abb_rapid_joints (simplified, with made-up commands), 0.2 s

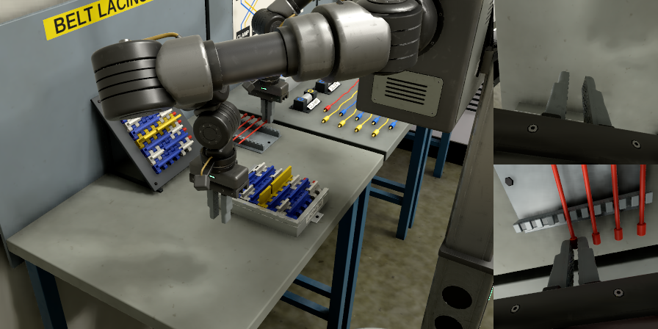R joints 81 22 -123 78 -53 -1 -121, 545 -230 33, 0 0 -100, 100 0 0, 7. L joints 87 52 -120 132 -66 -23 76, 338 326 121, 0 0 -100, 100 0 0, 18. Torso joints 904. Base. Camera -181 1057 815, 44 -71 -54, -85 -53 0
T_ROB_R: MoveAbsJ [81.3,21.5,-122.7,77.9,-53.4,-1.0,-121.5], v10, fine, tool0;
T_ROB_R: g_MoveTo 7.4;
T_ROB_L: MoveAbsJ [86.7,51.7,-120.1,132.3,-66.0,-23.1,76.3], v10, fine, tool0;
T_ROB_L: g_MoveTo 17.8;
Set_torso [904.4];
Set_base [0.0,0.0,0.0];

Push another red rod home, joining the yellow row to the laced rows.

T_ROB_R: MoveAbsJ [82.6,22.2,-122.2,80.2,-54.5,-1.2,-120.3], v50, fine, tool0;
T_ROB_R: g_MoveTo 0.4;
